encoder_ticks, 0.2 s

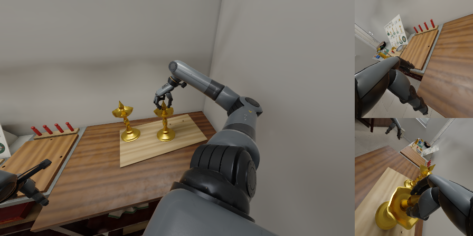R joints -31 79 47 96 109 -80 -42, 406 -582 251, -1 -1 -100, 83 55 -1, 35, tips 17 21 124, 26 72 125, 6 73 125, -13 41 66. L joints 83 40 -75 87 -124 71 -110, 605 -18 159, 0 0 -100, -100 0 0, 96, tips 17 13 122, 29 -106 123, 6 -107 125, -18 -107 121. Torso joints 712. Base. Head -65 38. Camera 86 -79 620, 33 -72 -61, -91 -42 0
1691,2951,2580,3137,3291,1137,1567,35,17,21,124,26,72,125,6,73,125,-13,41,66,2987,2506,1193,3041,633,2855,798,96,17,13,122,29,-106,123,6,-107,125,-18,-107,121,712,0,0,2048,1308,2477

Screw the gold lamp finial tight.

1849,3033,2421,2979,3420,988,1276,24,17,25,124,25,66,125,6,67,125,-13,41,66,2987,2507,1193,3041,634,2855,798,96,17,13,122,29,-106,123,6,-107,125,-18,-107,121,712,0,0,2048,1308,2477
